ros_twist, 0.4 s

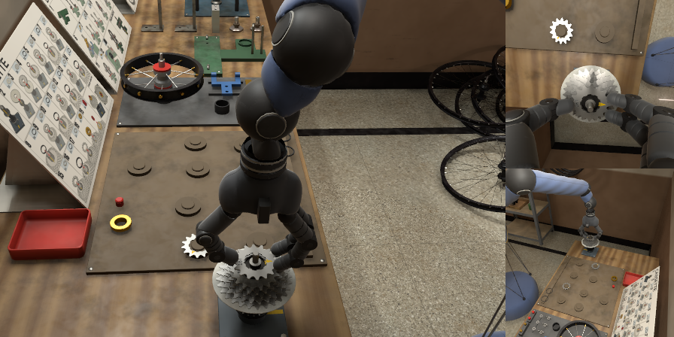R 734 -448 131, 1 -1 -100, -76 65 -1, 50, tips 0 -36 163, 15 36 165, -15 36 165. Base. Camera 1137 -88 728, -58 -54 -62, -70 71 4

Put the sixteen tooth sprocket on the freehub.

twist: {linear: {x: 0.000, y: 0.000, z: -0.009}, angular: {x: 0.00, y: 0.00, z: 0.00}}
gripper: {position: 0.035}
thumb: {thumb_x: 0.000, thumb_y: 0.000, thumb_z: 0.000}
index: {index_x: 0.000, index_y: 0.000, index_z: 0.000}
middle: {middle_x: 0.000, middle_y: 0.000, middle_z: 0.000}
cmd_vel: {linear: {x: 0.000, y: 0.000}, angular: {z: 0.000}}
